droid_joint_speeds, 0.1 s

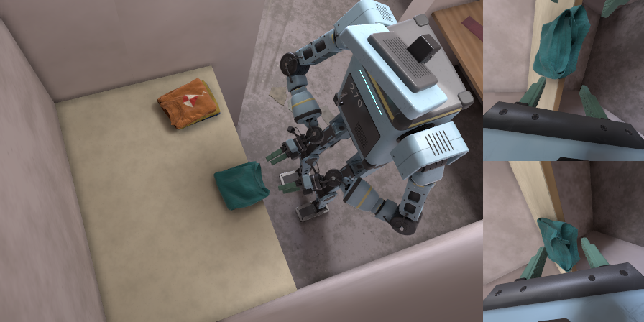R joints 40 20 -95 103 -36 -81 9, 369 -14 32, 89 11 -43, -44 1 -90, 67. L joints 3 30 -51 113 -45 -48 -15, 365 122 32, 89 -16 -43, -43 1 -90, 67. Torso joints 511. Base. Camera 862 498 1670, -21 -31 -93, -94 32 11

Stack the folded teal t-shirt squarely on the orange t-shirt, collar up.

[-0.04, -0.15, 0.00, -0.36, -0.20, 0.00, 0.13, 0.29, 0.02, -0.07, 0.06, -0.33, -0.37, 0.40, 0.36, 0.29, 0.000, 0.000, 0.000, 0.00]
